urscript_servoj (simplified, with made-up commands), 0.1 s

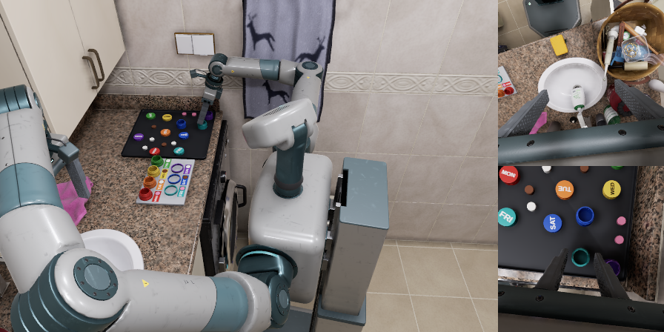R joints 85 94 -82 100 -89 73 -2, 498 -656 938, 34 4 -94, 13 -99 0, 50. L joints 152 35 -118 95 -41 99 -128, 476 216 1300, 0 0 -100, 0 100 0, 128. Torso joints 646. Base. Camera -9 654 1918, 17 -72 -67, -98 -22 -1
right: servoj([1.4811, 1.6458, -1.4297, 1.7514, -1.5484, 1.2708, -0.0293])
right: rq_move(155)
left: servoj([2.6614, 0.6137, -2.0570, 1.6668, -0.7152, 1.7364, -2.2368])
left: rq_move(0)
set_torso([0.646])
set_base([0.000, 0.000, 0.0000])

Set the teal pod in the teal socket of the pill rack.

right: servoj([1.4664, 1.6462, -1.4435, 1.7513, -1.5527, 1.2427, -0.0309])
set_base([0.000, 0.000, 0.0001])
